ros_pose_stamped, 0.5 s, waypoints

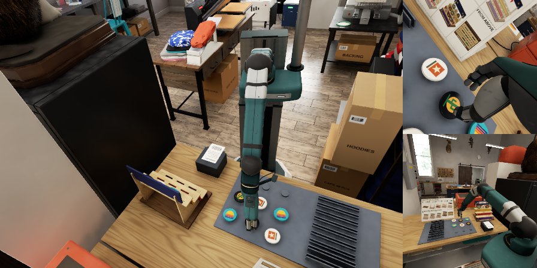R 736 17 954, -12 0 -99, 99 0 -12, 45, tips 15 17 124, 24 77 126, 7 77 126. Base. Camera 1194 41 1845, -69 -26 -68, -23 96 -13
pose: {position: {x: 0.7362, y: 0.0174, z: 0.9537}, orientation: {x: -0.707, y: -0.705, z: 0.040, w: 0.043}}
gripper: {position: 0.0455}
thumb: {thumb_x: 0.0154, thumb_y: 0.0168, thumb_z: 0.1245}
index: {index_x: 0.0240, index_y: 0.0773, index_z: 0.1257}
middle: {middle_x: 0.0066, middle_y: 0.0773, middle_z: 0.1256}
base: {forward: 0.0000, left: 0.0000, turn_left: 0.000}

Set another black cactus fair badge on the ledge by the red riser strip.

pose: {position: {x: 0.7338, y: 0.0165, z: 0.9078}, orientation: {x: -0.705, y: -0.708, z: 0.031, w: 0.029}}
thumb: {thumb_x: 0.0155, thumb_y: 0.0168, thumb_z: 0.1245}
base: {forward: 0.0001, left: 0.0000, turn_left: 0.000}
